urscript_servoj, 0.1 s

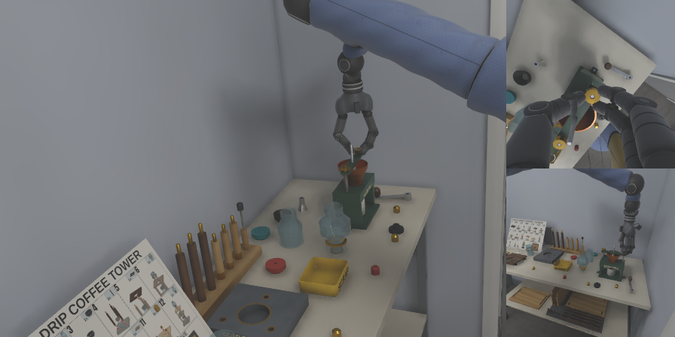R joints 118 32 100 90 64 24 -42, 373 -967 987, -1 0 -100, -99 -11 1, 15, tips 0 -20 176, 15 21 178, -15 14 178. Torso joints 685. Base. Camera 506 687 1620, 11 -92 -37, -99 -6 -13
servoj([2.0525, 0.5596, 1.7415, 1.5692, 1.1198, 0.4104, -0.7262])
rq_move(229)
set_thumb([0.000, -0.020, 0.176])
set_index([0.015, 0.021, 0.178])
set_middle([-0.015, 0.014, 0.178])
set_torso([0.685])
set_base([0.000, 0.000, 0.0000])

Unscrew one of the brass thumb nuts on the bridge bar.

servoj([1.9911, 0.5576, 1.7024, 1.5491, 1.2091, 0.3664, -1.1416])
rq_move(254)
set_thumb([0.000, -0.012, 0.174])
set_index([0.015, 0.012, 0.175])
set_middle([-0.015, 0.007, 0.175])
set_base([0.000, 0.000, 0.0002])
